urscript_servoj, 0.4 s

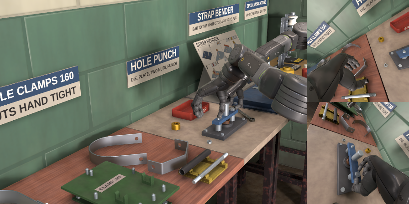R joints 125 43 -117 108 -89 42 -155, 524 -109 57, 0 0 -100, 75 66 0, 12, tips 17 26 107, 18 65 108, 6 43 69, -9 40 61, -21 39 55. L joints 127 48 -100 109 78 -76 63, 536 189 153, 0 0 -100, -100 0 0, 46, tips 15 -16 125, 21 -77 126, 4 -78 125, -13 -78 122, -27 -80 109. Torso joints 190. Base. Camera 247 1334 606, 37 -87 -33, -92 -38 -4
servoj([2.1903, 0.7483, -2.0450, 1.8858, -1.5566, 0.7255, -2.6989]) # right
rq_move(222) # right
set_thumb([0.017, 0.026, 0.107]) # right
set_index([0.018, 0.065, 0.108]) # right
set_middle([0.006, 0.043, 0.069]) # right
set_ring([-0.009, 0.040, 0.061]) # right
set_little([-0.021, 0.039, 0.055]) # right
servoj([2.2131, 0.8386, -1.7484, 1.8974, 1.3685, -1.3298, 1.0941]) # left
rq_move(132) # left
set_thumb([0.015, -0.016, 0.125]) # left
set_index([0.021, -0.077, 0.126]) # left
set_middle([0.004, -0.078, 0.125]) # left
set_ring([-0.013, -0.078, 0.122]) # left
set_little([-0.027, -0.080, 0.109]) # left
set_torso([0.190])
set_base([0.000, 0.000, 0.0000])

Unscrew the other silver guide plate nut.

servoj([2.2265, 0.6922, -2.0710, 1.9616, -1.8297, 0.8631, -2.1277]) # right
set_thumb([0.017, 0.027, 0.106]) # right
set_index([0.017, 0.067, 0.108]) # right
set_middle([0.006, 0.043, 0.074]) # right
set_ring([-0.009, 0.040, 0.064]) # right
set_little([-0.021, 0.039, 0.058]) # right
servoj([2.2098, 0.8390, -1.7503, 1.8978, 1.3661, -1.3273, 1.0951]) # left
set_index([0.021, -0.078, 0.126]) # left
set_ring([-0.013, -0.079, 0.122]) # left
set_little([-0.027, -0.081, 0.109]) # left
set_torso([0.191])
